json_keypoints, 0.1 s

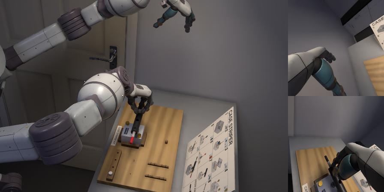R 783 23 164, 3 3 -100, 95 31 4, 4, tips 20 45 153, 35 69 155, 9 71 154. L 939 194 477, -16 34 -93, -99 -4 16, 119, tips 21 14 152, 30 -130 154, 6 -130 154. Base. Camera 548 -1090 1157, 17 76 -63, 98 -17 6
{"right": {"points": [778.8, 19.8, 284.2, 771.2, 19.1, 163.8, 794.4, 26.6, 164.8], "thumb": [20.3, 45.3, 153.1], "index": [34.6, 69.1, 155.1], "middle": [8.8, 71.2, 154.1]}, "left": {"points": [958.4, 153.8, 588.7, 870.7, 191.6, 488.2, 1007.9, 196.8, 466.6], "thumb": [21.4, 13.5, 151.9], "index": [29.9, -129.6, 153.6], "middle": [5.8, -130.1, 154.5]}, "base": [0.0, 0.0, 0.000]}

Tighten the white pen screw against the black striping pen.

{"right": {"points": [779.2, 23.7, 282.3, 773.9, 25.2, 162.0, 793.8, 22.8, 162.8], "thumb": [23.0, 53.6, 150.8], "index": [33.0, 63.0, 153.0], "middle": [8.4, 67.1, 152.5]}, "left": {"points": [958.6, 154.4, 588.5, 870.9, 192.1, 487.9, 1008.1, 197.4, 466.3]}}
